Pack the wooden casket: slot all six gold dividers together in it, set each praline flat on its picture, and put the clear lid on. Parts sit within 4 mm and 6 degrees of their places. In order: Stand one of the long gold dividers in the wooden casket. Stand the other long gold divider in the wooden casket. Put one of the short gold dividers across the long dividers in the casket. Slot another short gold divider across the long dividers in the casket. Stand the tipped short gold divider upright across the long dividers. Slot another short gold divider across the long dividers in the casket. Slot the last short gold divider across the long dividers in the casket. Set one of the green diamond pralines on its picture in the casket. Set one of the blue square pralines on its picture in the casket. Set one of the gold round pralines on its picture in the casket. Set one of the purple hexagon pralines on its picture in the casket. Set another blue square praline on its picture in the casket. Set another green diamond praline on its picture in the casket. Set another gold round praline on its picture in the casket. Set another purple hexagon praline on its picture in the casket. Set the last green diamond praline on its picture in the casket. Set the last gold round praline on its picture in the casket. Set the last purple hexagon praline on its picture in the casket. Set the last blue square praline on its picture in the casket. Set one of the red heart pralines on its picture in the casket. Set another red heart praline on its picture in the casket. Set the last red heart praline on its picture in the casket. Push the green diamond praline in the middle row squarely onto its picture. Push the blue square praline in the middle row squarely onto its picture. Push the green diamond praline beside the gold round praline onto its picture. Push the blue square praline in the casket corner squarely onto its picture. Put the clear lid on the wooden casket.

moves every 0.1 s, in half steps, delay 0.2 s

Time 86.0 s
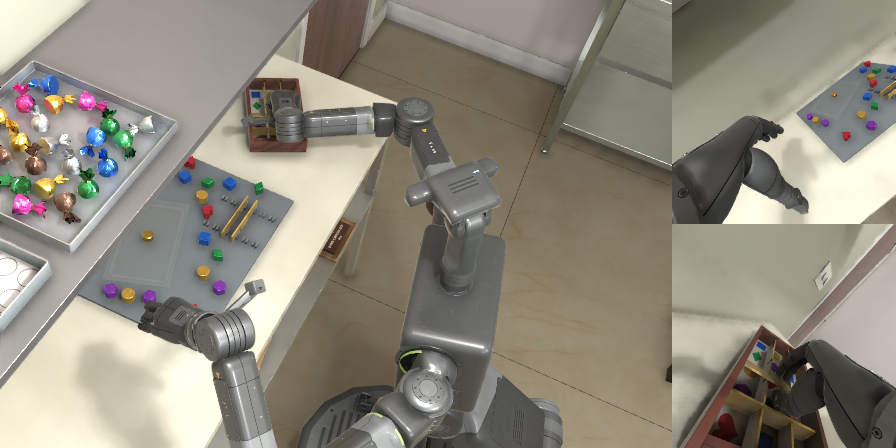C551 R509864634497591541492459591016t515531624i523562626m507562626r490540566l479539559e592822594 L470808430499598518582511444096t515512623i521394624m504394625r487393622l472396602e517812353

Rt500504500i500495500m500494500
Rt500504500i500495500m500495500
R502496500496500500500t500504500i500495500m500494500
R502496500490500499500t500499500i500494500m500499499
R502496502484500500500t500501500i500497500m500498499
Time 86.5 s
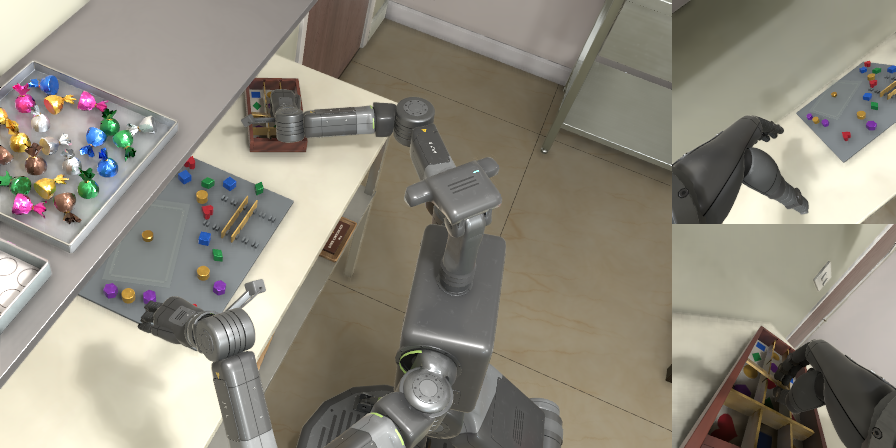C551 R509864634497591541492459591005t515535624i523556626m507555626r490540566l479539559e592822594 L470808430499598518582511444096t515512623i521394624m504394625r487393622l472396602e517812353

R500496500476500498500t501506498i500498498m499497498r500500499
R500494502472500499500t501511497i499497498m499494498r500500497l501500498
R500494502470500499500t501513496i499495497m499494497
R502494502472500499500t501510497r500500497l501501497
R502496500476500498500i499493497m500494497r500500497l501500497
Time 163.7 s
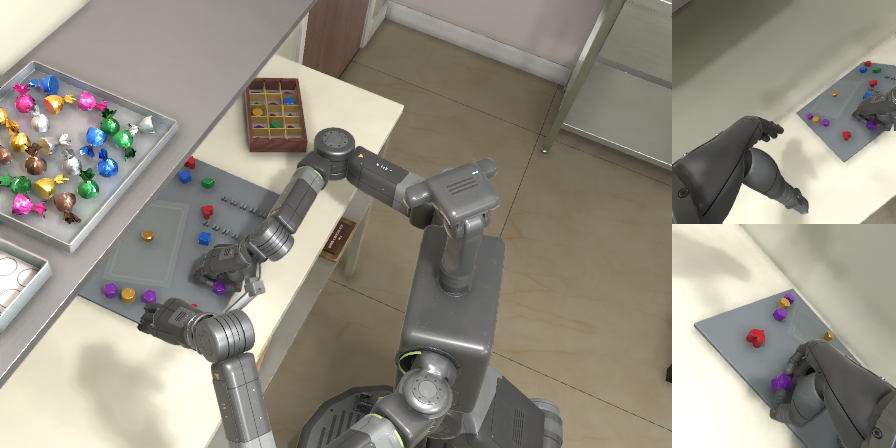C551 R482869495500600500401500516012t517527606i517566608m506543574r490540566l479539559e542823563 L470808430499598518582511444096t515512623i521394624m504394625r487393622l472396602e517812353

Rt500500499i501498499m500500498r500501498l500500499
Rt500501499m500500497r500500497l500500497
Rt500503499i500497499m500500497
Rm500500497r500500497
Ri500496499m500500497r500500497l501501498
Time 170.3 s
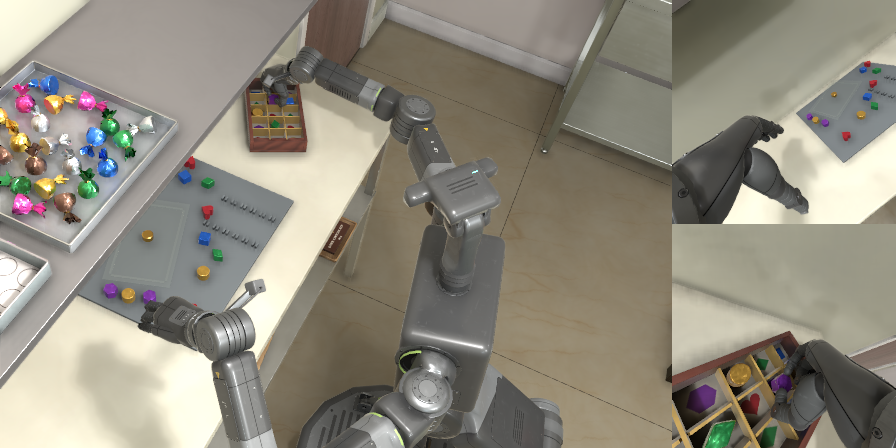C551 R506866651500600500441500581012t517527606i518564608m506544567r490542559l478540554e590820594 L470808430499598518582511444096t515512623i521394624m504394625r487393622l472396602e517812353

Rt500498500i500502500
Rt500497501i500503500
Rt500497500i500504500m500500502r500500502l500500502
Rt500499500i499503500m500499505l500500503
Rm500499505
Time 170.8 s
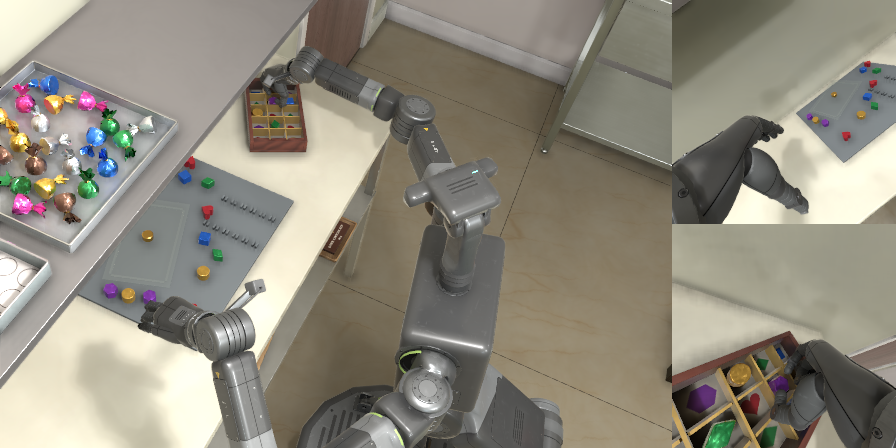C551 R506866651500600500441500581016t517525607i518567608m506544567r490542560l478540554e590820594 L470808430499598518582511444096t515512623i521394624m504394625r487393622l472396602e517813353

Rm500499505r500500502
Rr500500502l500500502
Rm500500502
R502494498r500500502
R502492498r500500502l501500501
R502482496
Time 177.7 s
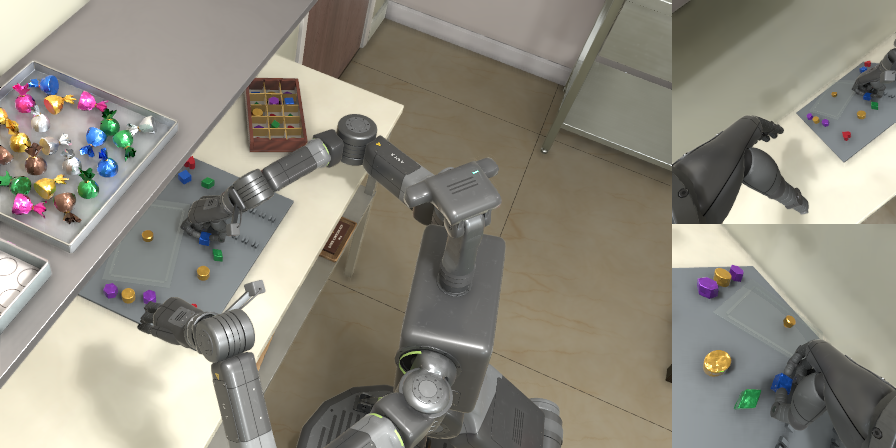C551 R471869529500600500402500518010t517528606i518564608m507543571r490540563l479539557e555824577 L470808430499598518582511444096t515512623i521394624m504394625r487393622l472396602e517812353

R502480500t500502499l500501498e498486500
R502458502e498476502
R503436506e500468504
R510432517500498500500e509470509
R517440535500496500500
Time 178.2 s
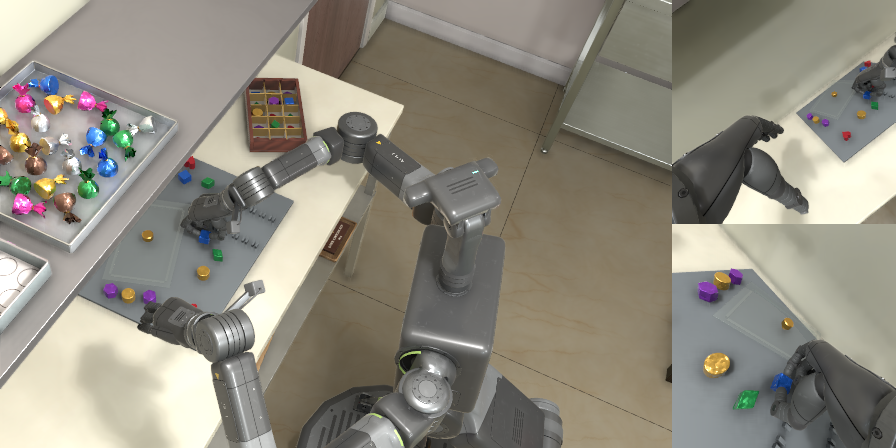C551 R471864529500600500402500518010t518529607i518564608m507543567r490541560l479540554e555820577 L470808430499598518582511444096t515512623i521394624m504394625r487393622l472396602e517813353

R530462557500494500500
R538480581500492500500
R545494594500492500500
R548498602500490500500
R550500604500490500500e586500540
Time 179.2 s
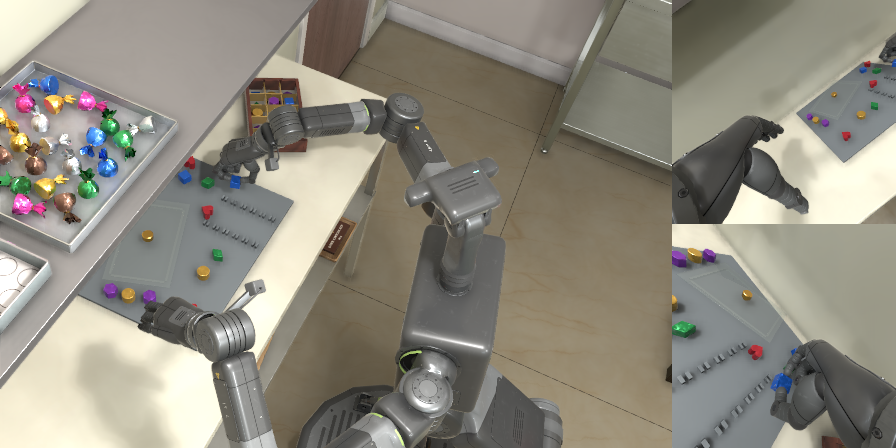C551 R488854568500600500400500505010t518529607i518564608m507543567r490541560l479540554e588818594 L470808430499598518582511444096t515512623i521394624m504394625r487393622l472396602e517812353

R550498604500490500500
R550498604500490500500
R550498606500490500500
R550500604500490500500
R545506596502490500500
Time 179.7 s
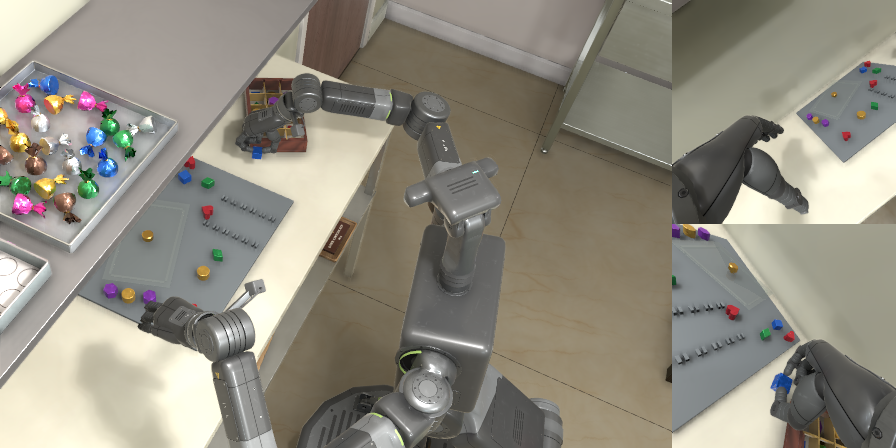C551 R500854594500600500400500496010t518529607i518564608m507543567r490541560l479540554e602818596 L470808430499598518582511444096t515512623i521394624m504394625r487393622l472396602e517812353

R542516586502490500500
R532522567
R522522544500496500500
R512514523
R507504507502498500500
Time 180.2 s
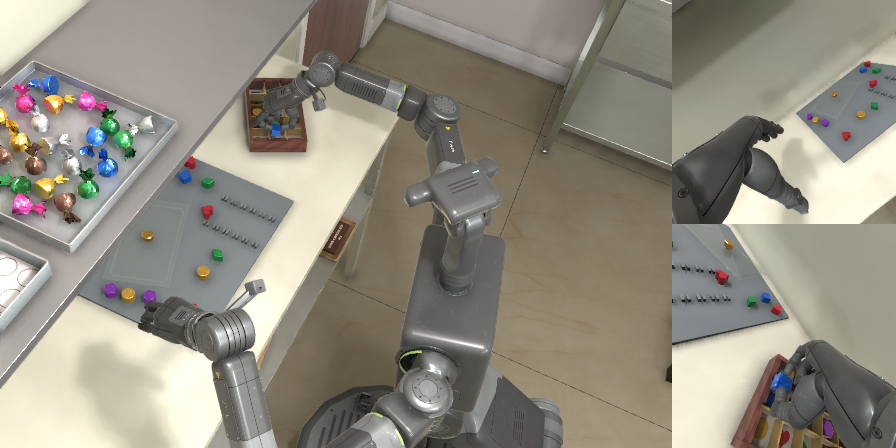C551 R510858615500600500401500489010t518529607i518564608m507543567r490541560l479540554e606819596 L470808430499598518582511444096t515512623i521394624m504394625r487393622l472396602e517812353

hold
R502496498
hold
hold
hold
hold
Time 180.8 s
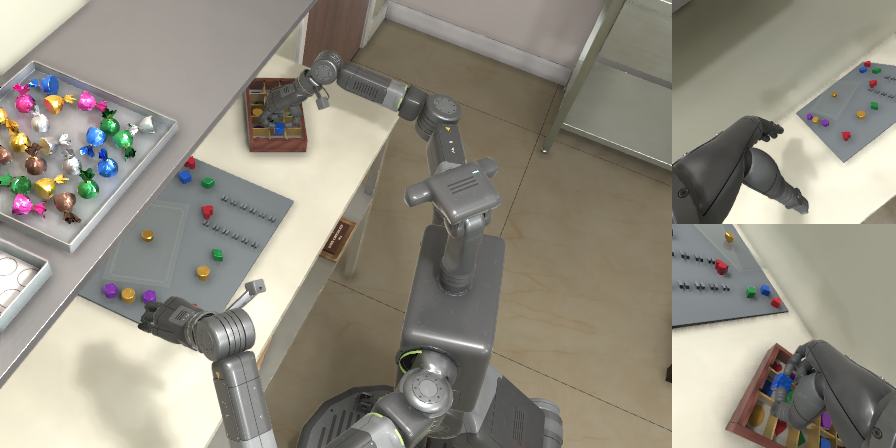C551 R511859617500600500401500488010t518529607i518564608m507543567r490541560l479540554e606819596 L470808430499598518582511444096t515512623i521394624m504394625r487393622l472396602e517812353

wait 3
R502496496
hold
R502496496
Rt499501499i501496497m500501499r500501499l500500499
hold
hold
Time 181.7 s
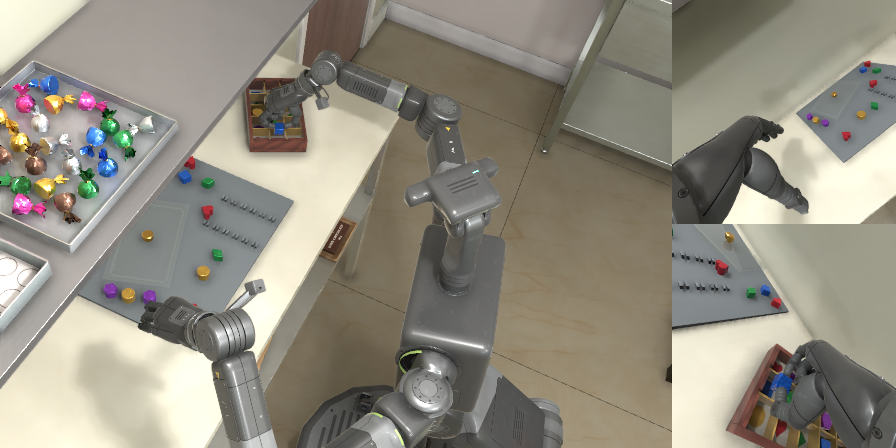C551 R511859617500600500401500488010t518529607i518564608m507543567r490541560l479540554e606819596 L470808430499598518582511444096t515512623i521394624m504394625r487393622l472396602e517812353

hold
hold
hold
R500508498
R498518500498502500500
R498526500
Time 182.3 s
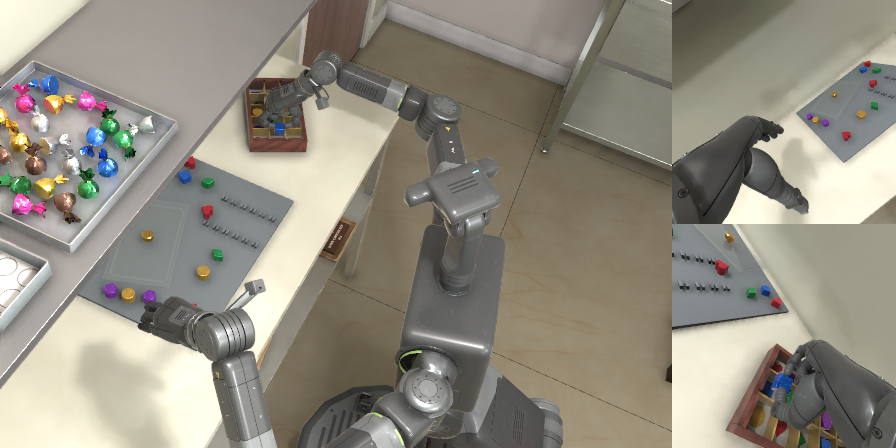C551 R511859617500600500401500488010t518528607i518563607m507544566r490542559l478540553e606819596 L470808430499598518582511444096t515512623i521394624m504394625r487393622l472396602e517812353

R500524498
R502518498
R502512498
hold
hold
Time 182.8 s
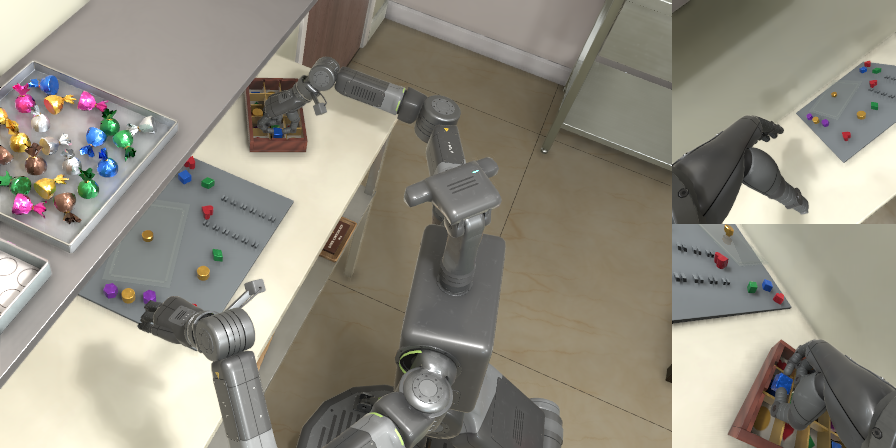C551 R510865617500600499401500489010t518528607i518563607m507544566r490542559l478540553e606820596 L470808430499598518582511444096t515512623i521394624m504394625r487393622l472396602e517812353

hold
Ri500497499
Rt500501500i500499500
Rt500499500i500501500
Rt500498500
Rt500497501i500503500
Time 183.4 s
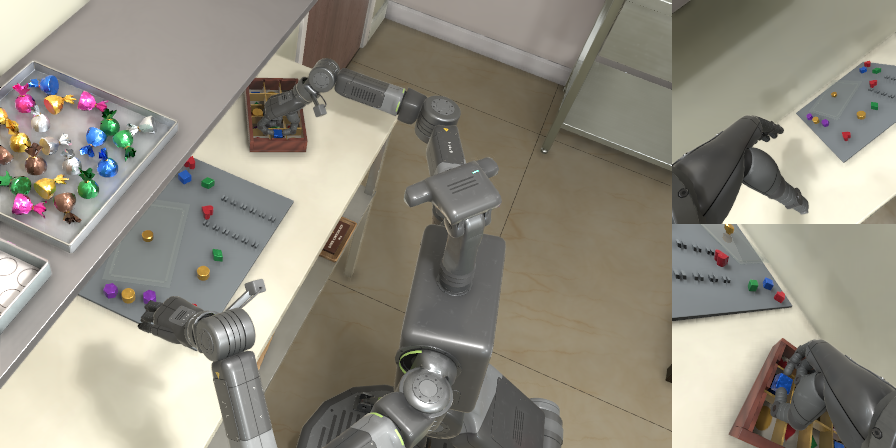C551 R510866617500600499401500489010t518528607i518564607m507544566r490542559l478540553e606821596 L470808430499598518582511444096t515512623i521394624m504394625r487393622l472396602e517812353

Rt500497500i500504500m500500502r500500502l500500502
Rm500499505r500498503l500500503
Rt500500499m500500505r500498504
Ri499501500m500500505r500498504l500500503
Rm500500503
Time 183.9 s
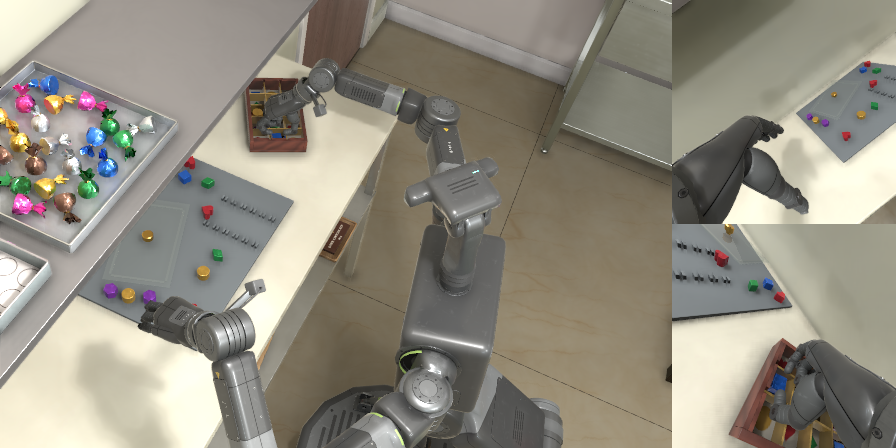C551 R510866617500600499401500489016t518525607i518568607m507544570r490541561l478540555e606821596 L470808430499598518582511444096t515512623i521394624m504394625r487393622l472396602e517812353

Rr500500502
R502496498m500500501r500500502l500500501
R502492498
R502482496m500500501
R499470488r500501501l501499501
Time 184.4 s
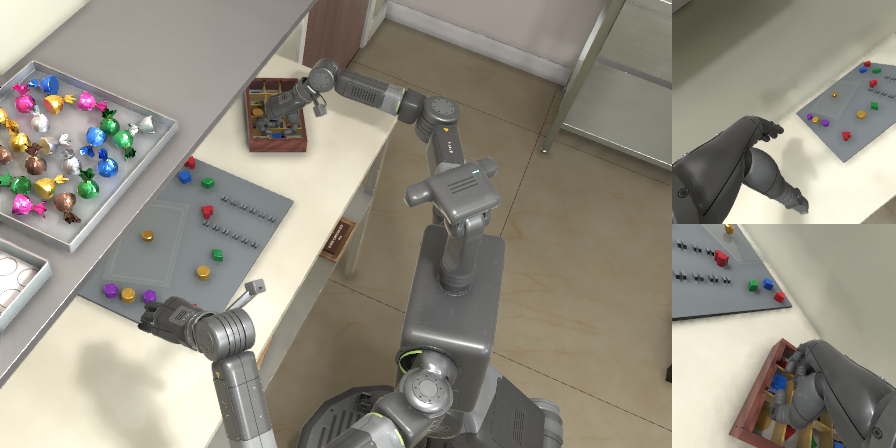C551 R510866617500600499401500489015t517526607i517568607m506544574r490540565l478540558e606820596 L470808430499598518582511444096t515512623i521394624m504394625r487393622l472396602e517812353

R493456469
R485450445500498500500e498484500
R474458412500496502500
R467476389500494500500
R462492371500494500500
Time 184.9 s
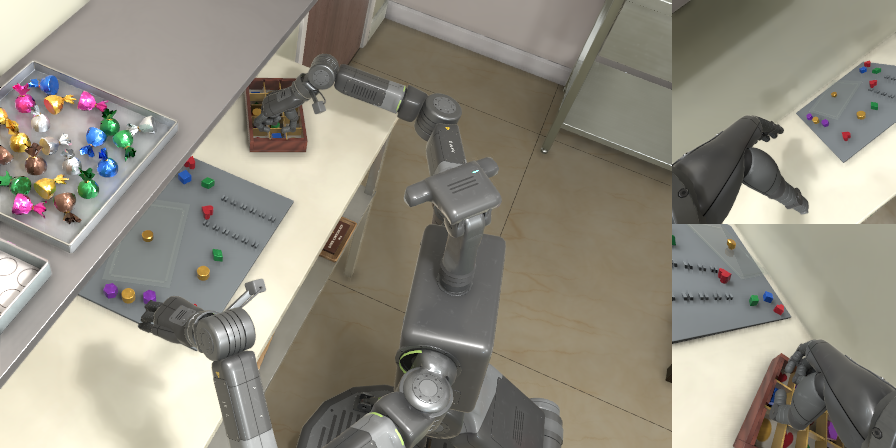C551 R507857607500600499401499488015t517526606i517568607m506544574r490540566l479539559e606818596 L470808430499598518582511444096t515512623i521394624m504394625r487393622l472396602e517812353

R459496365500494500500
R459496361500494500500
R459496361500494500500e443498493
R461496363500494500500
R461496363500494500500
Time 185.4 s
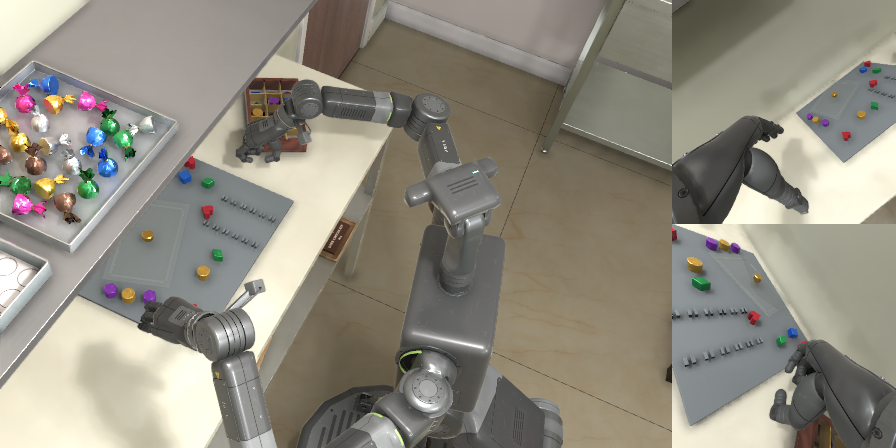C551 R497856575500600500401500483015t517526606i517568607m506544574r490540566l479539559e596819595 L470808430499598518582511444096t515512623i521394624m504394625r487393622l472396602e517812353

R459498361500494500500
R459498363500494502500e413500474
R459498363498494502500e408496466
R461504365500494500500
R465516379500494500500
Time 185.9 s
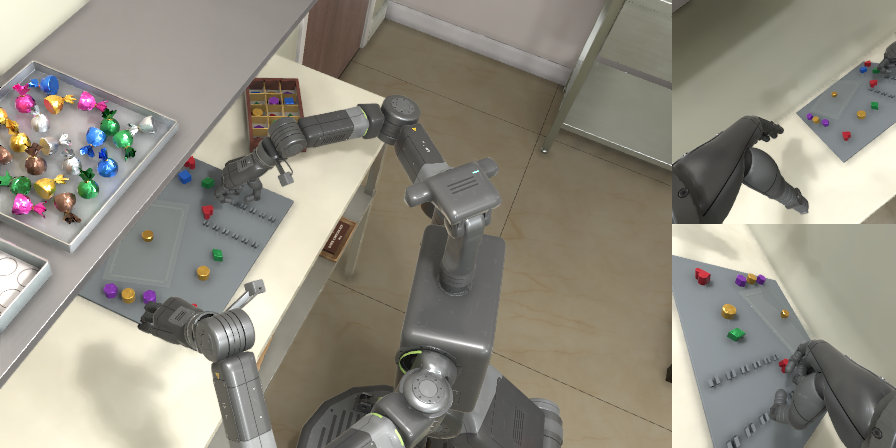C551 R485856538500600500403500478015t517526606i517568607m506544574r490540566l479539559e576818590 L470808430499598518582511444096t515512623i521394624m504394625r487393622l472396602e517812353

R470530394
R479532426
R488524455498498500500
R496512480
hold
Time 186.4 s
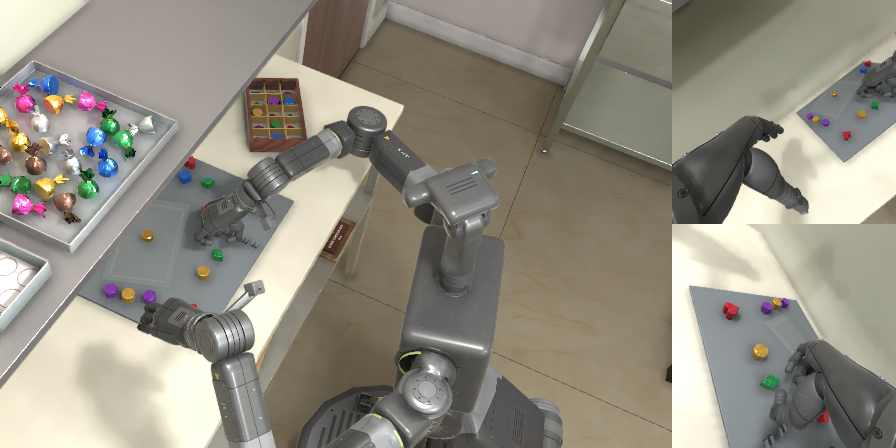C551 R479862518500600500403500475015t517526606i517568607m506544574r490540566l479539559e559821580 L470808430499598518582511444096t515512623i521394624m504394625r487393622l472396602e517812353

hold
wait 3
R502498502
R502498504
hold
hold
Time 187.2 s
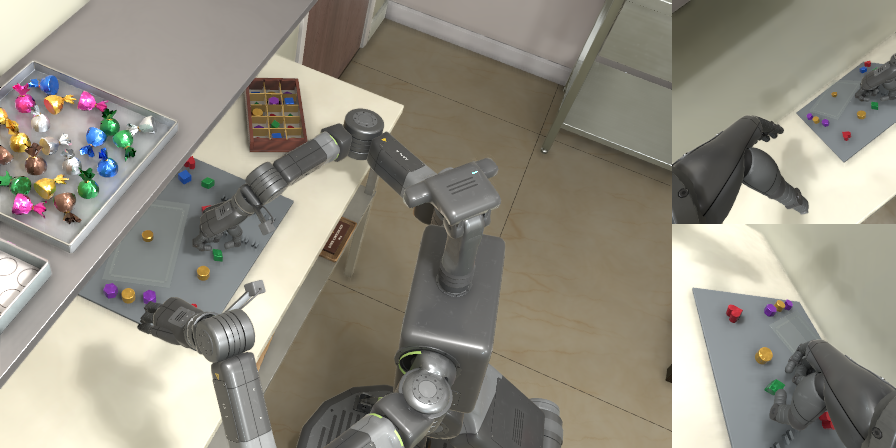C551 R479863518500600499403500475015t517526606i517568607m506544574r490540566l479539559e559822580 L470808430499598518582511444096t515512623i521394624m504394625r487393622l472396602e517812353

hold
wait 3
R502508500t500501499i500499500
R500518500502500502500t500504499i500497499m500500498r500500498l500500499
R502526500t500501500i500499500m499500500r500500499l500500501
R502524500t500503500i500498500m500500498r500500498l500500499e500504500
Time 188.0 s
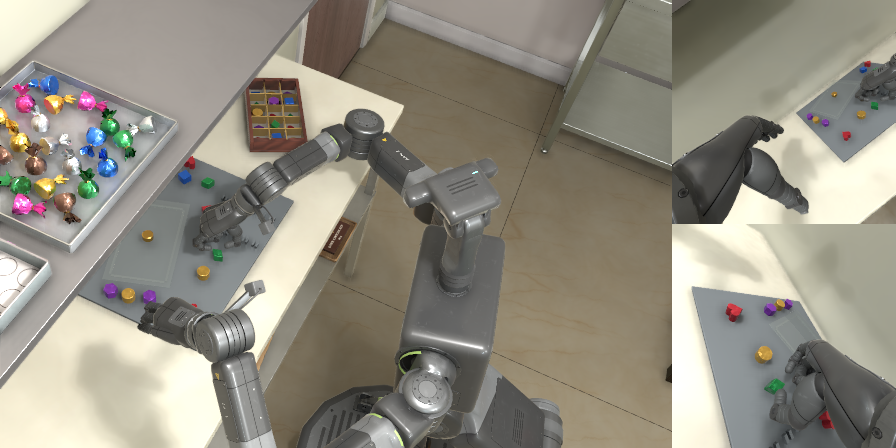C551 R479865518500600500403500475014t517527606i517568607m506544574r490540566l479539559e559823580 L470808430499598518582511444096t515512623i521394624m504394625r487393622l472396602e517812353

R502520500t500499501i500500501m500500501r500500501l500500501
R500512502
hold
hold
hold
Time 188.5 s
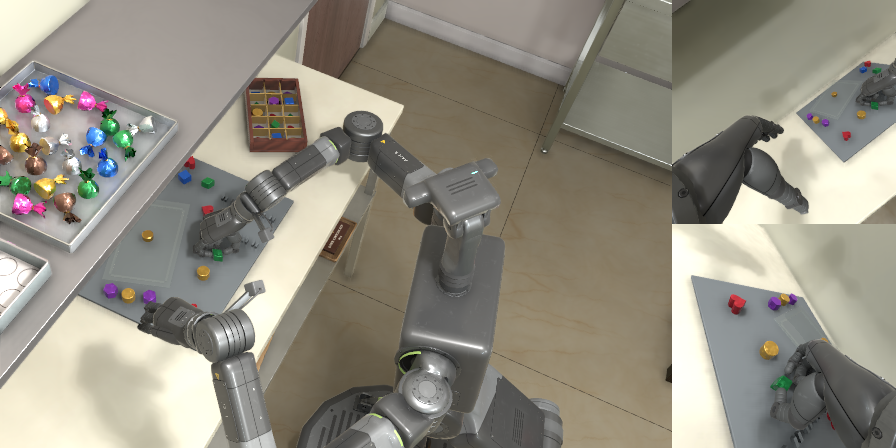C551 R479869518499600500403499475013t517527607i517567608m506544574r490540566l479539560e559824580 L470808430499598518582511444096t515512623i521394624m504394625r487393622l472396602e517812353

Rt500503500i500497500
Rt500505500i500495500
hold
Ri501495500
Rt500498499i500499499
Rt500500498i500497498m500500499r500500498l500500499
Rt500501498i500498498m500500497r500500497l501500497
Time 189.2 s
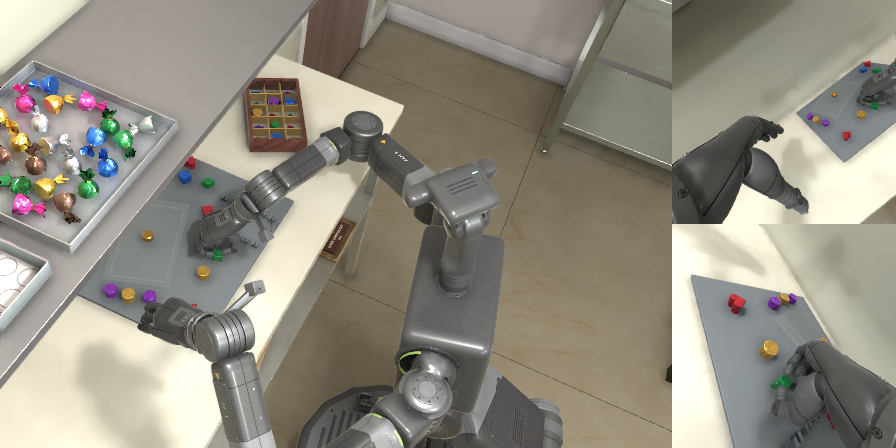C551 R479869518499600500403499475007t517531607i518562608m506544574r490540566l479539560e559824580 L470808430499598518582511444096t515512623i521394624m504394625r487393622l472396602e517812353

Rt500503499i500497499
Rm500500497r500500497
Rm500500497r500500497l500500498
R502496500m500500497l500500498
R502486500m500500497r500501498l500500498
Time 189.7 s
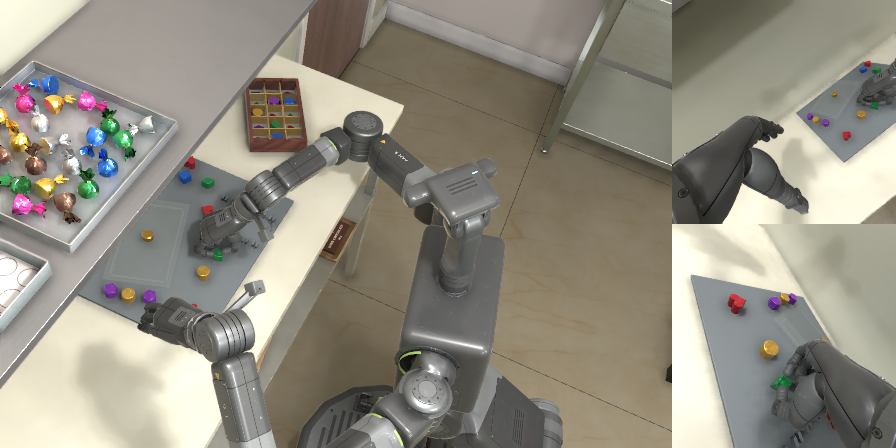C551 R479869518499600500403499475007t517531606i518562608m506544570r490540562l479539556e559824580 L470808430499598518582511444096t515512623i521394624m504394625r487393622l472396602e517812353

R502470500
R504446504
R505432510500502500500t500501499m500501499r499501498l500501499
R507434528500506500500
R509450549500508500500
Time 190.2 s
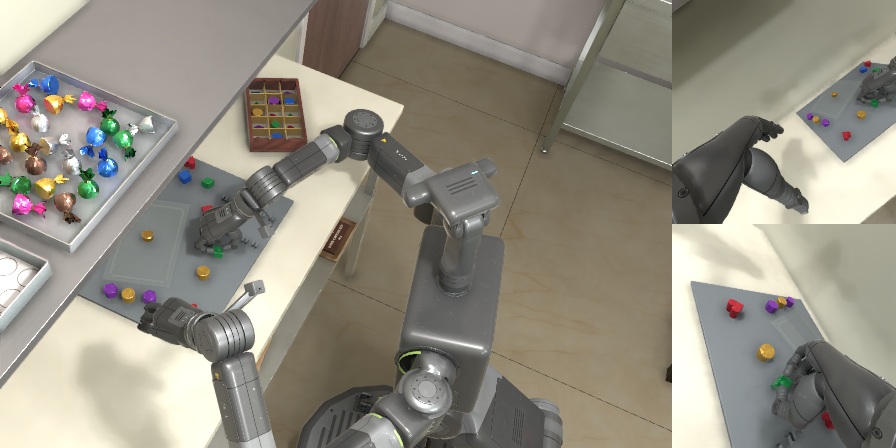C551 R479862518499600500403499475007t517531606i518562608m506544567r490541560l479539555e559820580 L470808430499598518582511444096t515512623i521394624m504394625r487393622l472396602e517812353

R511470577498512502500
R513488599498516504500e558494535
R516498611500518504500
R517498617500518504500
R517498617500518502500
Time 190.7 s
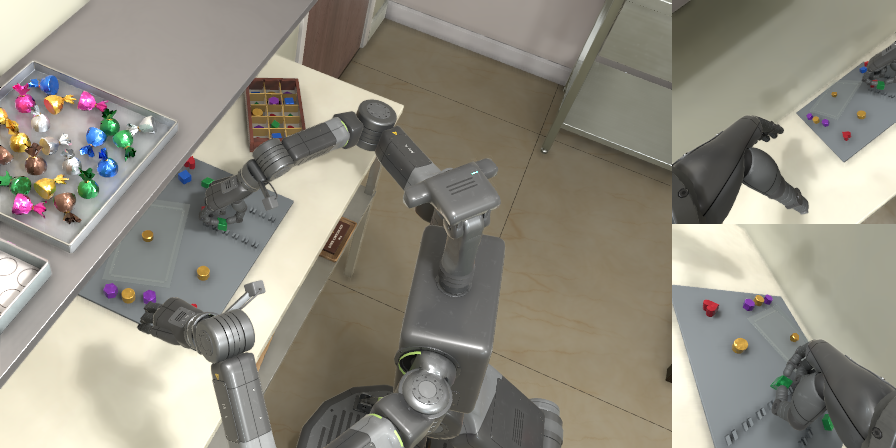C551 R481854534498600500401498484007t518531606i518562608m506545566r490542559l478540554e570818587 L470808430499598518582511444096t515512623i521394624m504394625r487393622l472396602e517813353

R517498615500520504500
R517496615500520504500
R517498615500520504500e556496517
R517498617500518504500
R515496615500518504500
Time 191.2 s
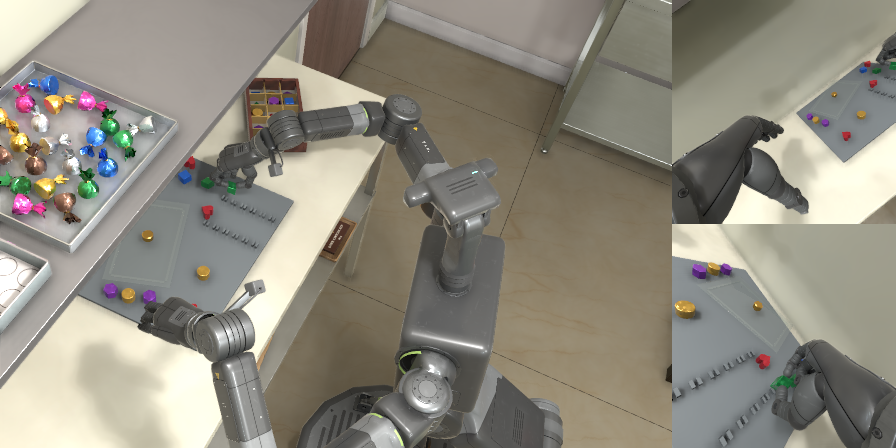C551 R485854566495600500400495502007t518531606i518562608m506545566r490542559l478540554e585818593 L470808430499598518582511444096t515512623i521394624m504394625r487393622l472396602e517812353

R517500615500518504500
R517498613500520504500
R517496615502520504500
R517496613502518504500
R517498615502518504500
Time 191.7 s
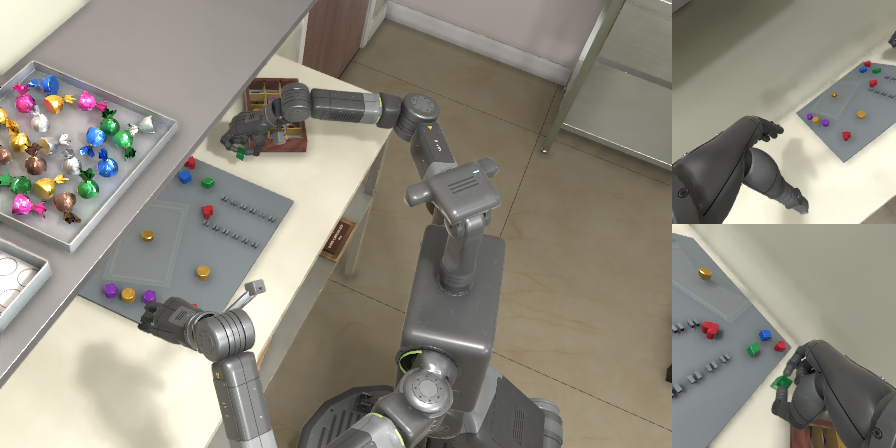C551 R488854592492600501402492516007t518531606i518562608m506545566r490542559l478540554e594819595 L470808430499598518582511444096t515512623i521394624m504394625r487393622l472396602e517812353

R515496613502520504500e506494501
R515496613502520504500
R517496613502520504500
R517498613502518504500
R516500609502518504500
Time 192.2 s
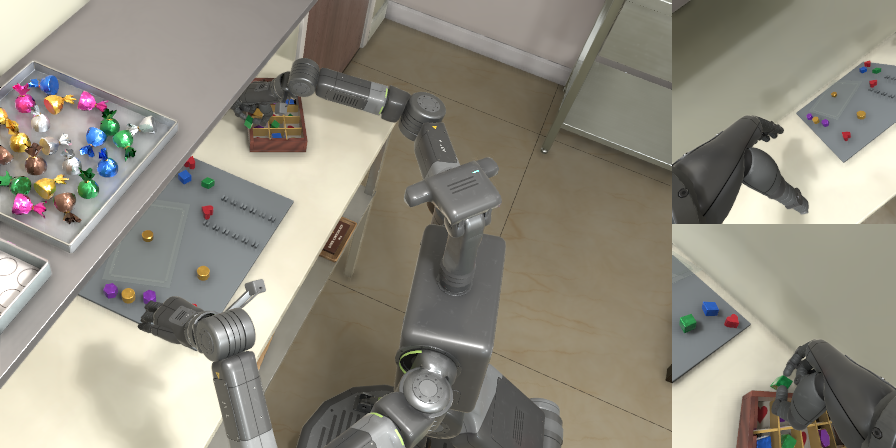C551 R492854621489599504406489532007t518531606i518562608m506545566r490542559l478540554e596818595 L470808430499598518582511444096t515512623i521394624m504394625r487393622l472396602e517812353

R514510601502516504500
R512520585502516502500
R510522561502512502500
R506516538
R503508516
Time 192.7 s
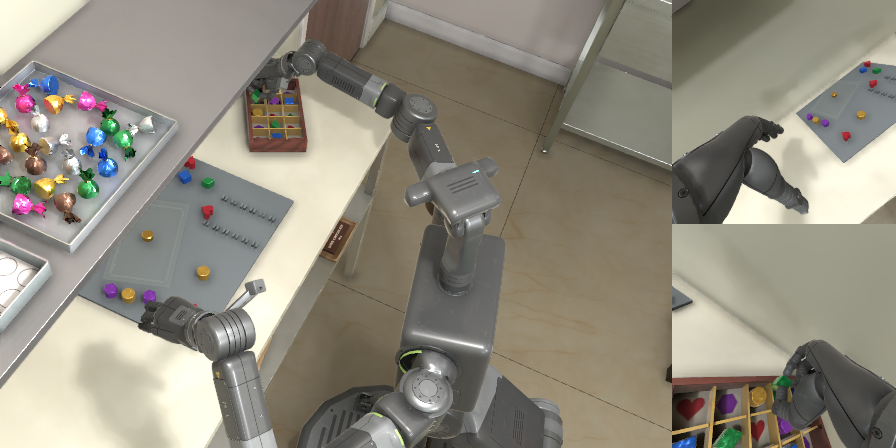C551 R495857646488599506412487545007t518531606i518562608m506545566r490542559l478540554e589820594 L470808430499598518582511444096t515512623i521394624m504394625r487393622l472396602e517812353

hold
R502496498
hold
R502496498500502500500
hold
hold
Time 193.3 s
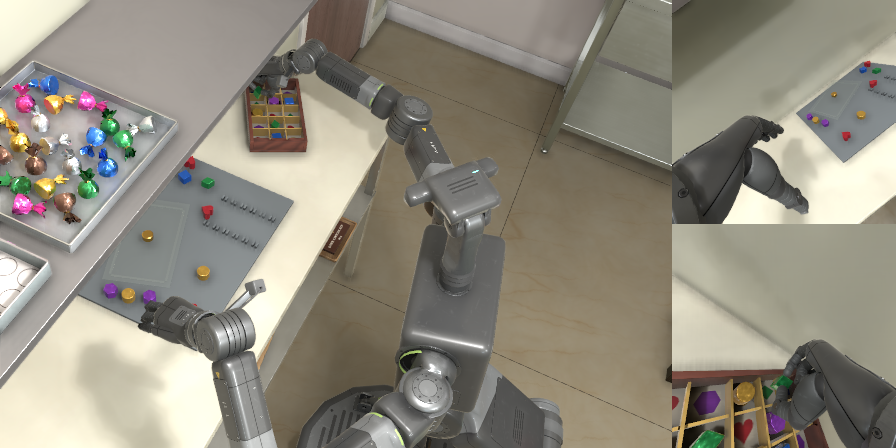C551 R495859649487599507412486546007t518531606i518562608m506545566r490542559l478540554e588821594 L470808430499598518582511444096t515512623i521394624m504394625r487393622l472396602e517812353

hold
hold
hold
R502494496
hold
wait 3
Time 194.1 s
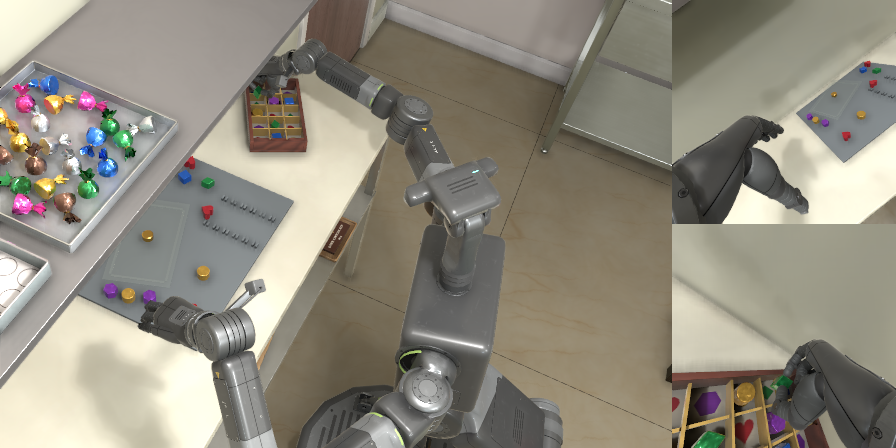C551 R495859649488599507413486547007t518531606i518562608m506545566r490542559l478540554e589820594 L470808430499598518582511444096t515512623i521394624m504394625r487393622l472396602e517812353

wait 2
R500508498
R500520498
R502526498
R502524498
R502518498
R502512498
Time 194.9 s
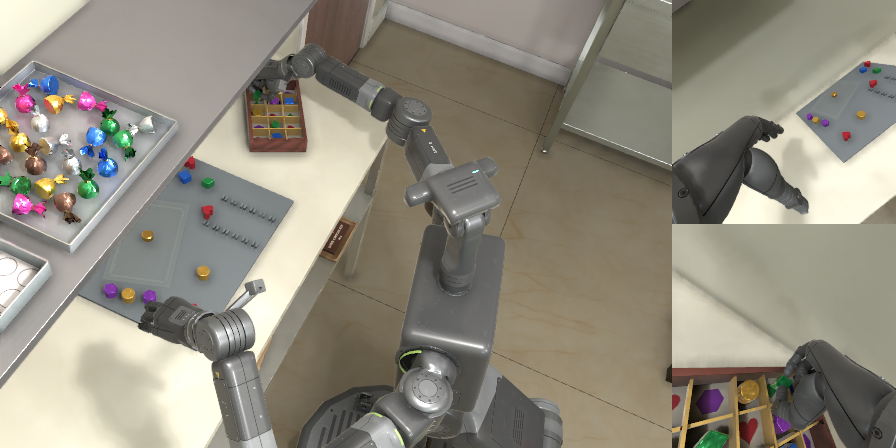C551 R495863649488599507413486547007t518531606i518562608m506545566r490542559l478540554e589822594 L470808430499598518582511444096t515512623i521394624m504394625r487393622l472396602e517812353

hold
Ri501496498
hold
hold
Ri500498499
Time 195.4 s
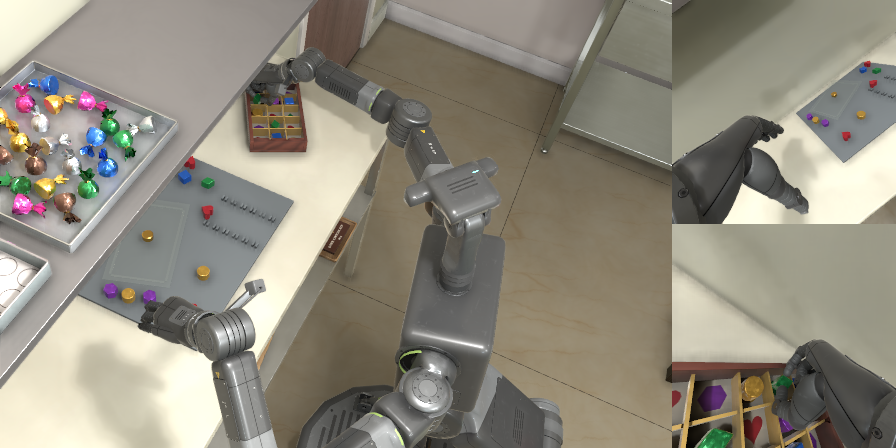C551 R495865649488599507413486547007t518531606i518562608m506545566r490542559l478540554e589823594 L470808430499598518582511444096t515512623i521394624m504394625r487393622l472396602e517812353

Rt500501500i499500500
Rt500499500i500501500
Rt500498500i500502500
Rt500496501i500503500
Rt500498500i500503500m500499503r500500502l500500502
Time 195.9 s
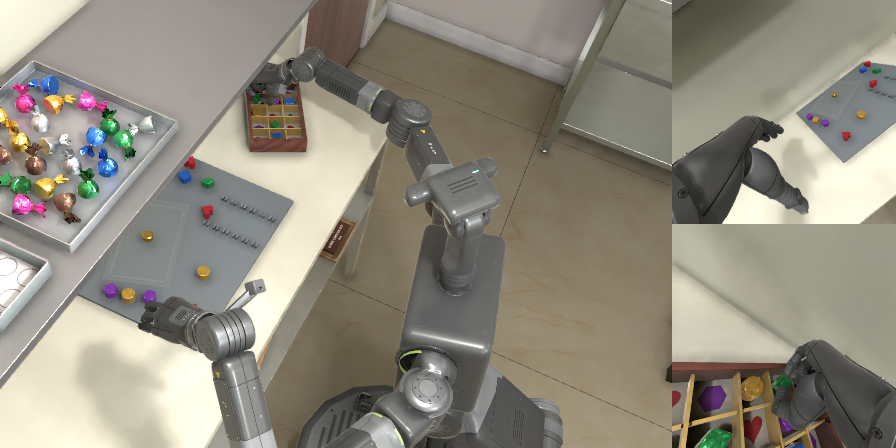C551 R495865649488599507413486547008t518530606i518563608m506545566r490542559l478540554e589823594 L470808430499598518582511444096t515512623i521394624m504394625r487393622l472396602e517812353

Rm500499505l500499504
Rm500500506
Rm500500505r500500502l501499503
Rr500500502l501499502
Rl501500502
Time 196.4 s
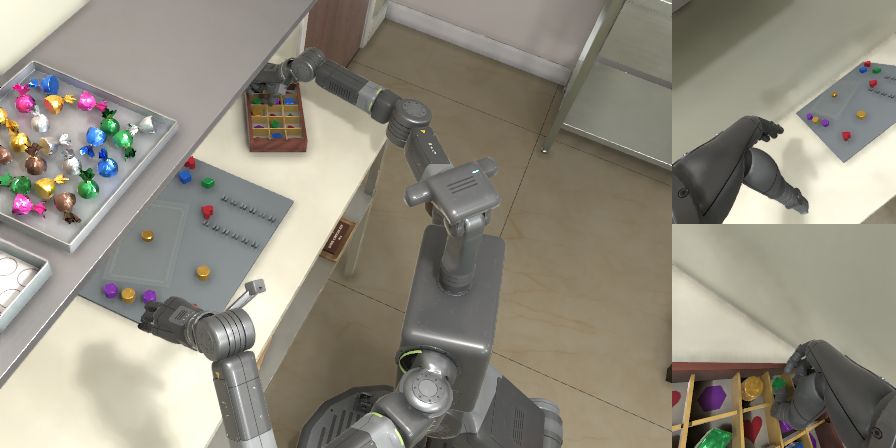C551 R495865649488599507413486547012t518528607i518566608m506544572r490542561l478539557e589823594 L470808430499598518582511444096t515512623i521394624m504394625r487393622l472396602e517812353

R502494498r500500502
R502488496r500500502e498490502
R499478490500502500500
R498464474
R493452448r500499501
R490454419498502498500
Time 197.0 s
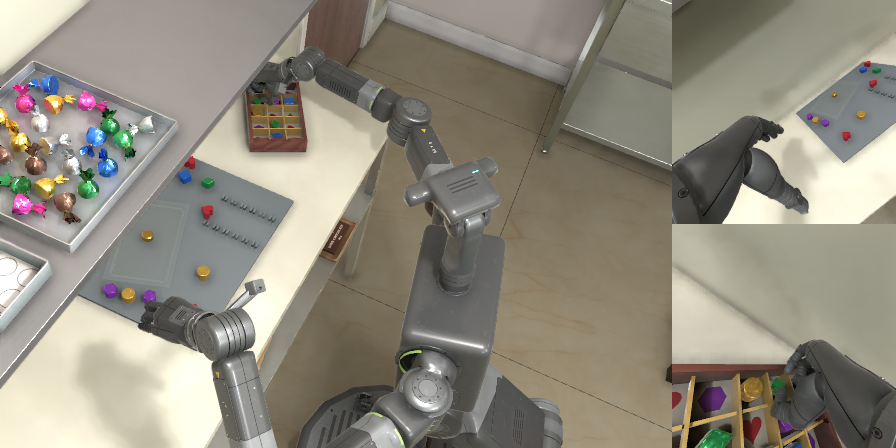C551 R495863648488599507413486547012t518528607i518566608m506544574r490542564l479539559e590821594 L470808430499598518582511444096t515512623i521394624m504394625r487393622l472396602e517812353

R484470391498504496500
R480486371498504496500r500499501
R477494360498504496500
R479496359498504496500e492494499
R479498359498504496500e478492496
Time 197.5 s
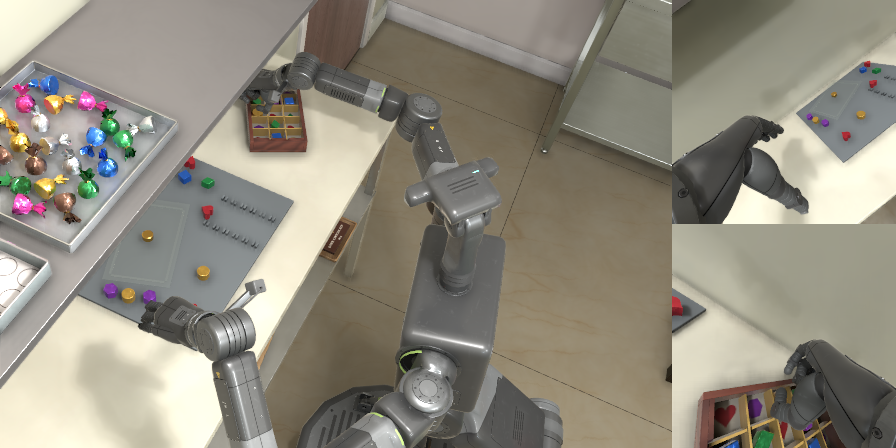C551 R491856625490599506414488550012t518528607i518566608m506544574r490540566l479539559e594819595 L470808430499598518582511444096t515512623i521394624m504394625r487393622l472396602e517812353

R479498359498504496500e465494493
R479498359498504496500e455500490
R479496359496504496500e447500487
R479496359496504496500e436500482
R477498360496504496500e425498475
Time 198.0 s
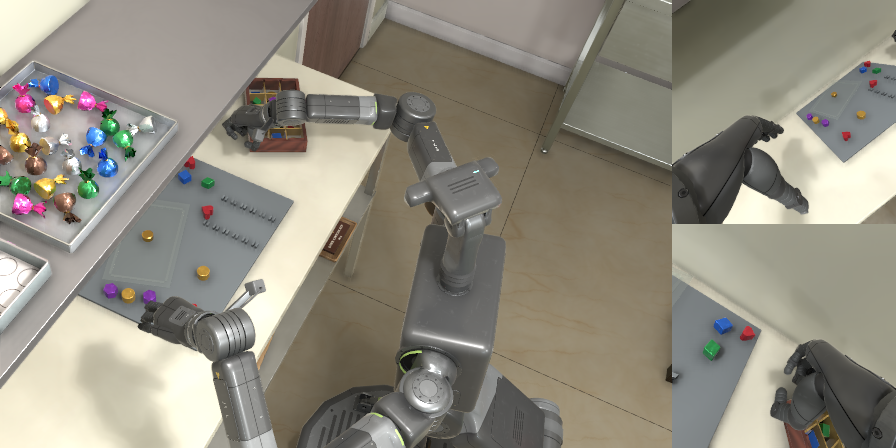C551 R486856590493600505416491553012t518528607i518566608m506544574r490540566l479539559e586818593 L470808430499598518582511444096t515512623i521394624m504394625r487393622l472396602e517812353

R477498362498504496500e417498468
R479498359498504496500e412496460
R481498359498504496500e409498452
R479498359498504496500e406498443
R479498361498504496500e405498433
